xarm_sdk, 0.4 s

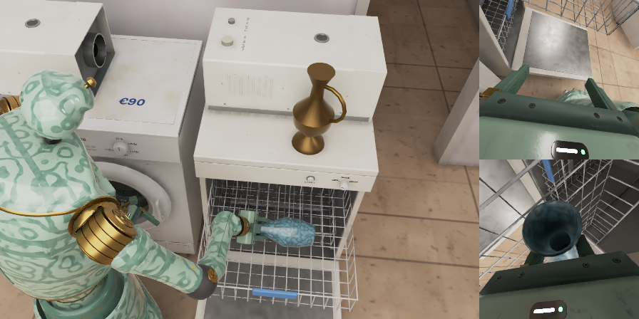R 612 -232 50, 73 -18 -66, 62 57 54, 50. L 284 22 23, 40 -68 -61, -78 -61 17, 110. Camera 17 -806 1420, 41 49 -77, 78 -63 1
right.set_servo_cartesian([611.8, -232.1, 50.5, 140.8, 31.9, 109.2])
right.set_gripper_position(387)
left.set_servo_cartesian([283.7, 21.7, 22.8, 164.8, -50.8, -40.3])
left.set_gripper_position(850)

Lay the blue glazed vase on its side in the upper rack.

right.set_servo_cartesian([611.7, -231.8, 41.9, 140.2, 32.6, 108.5])
right.set_gripper_position(308)
left.set_servo_cartesian([283.5, 21.9, 22.9, 164.8, -50.8, -40.3])
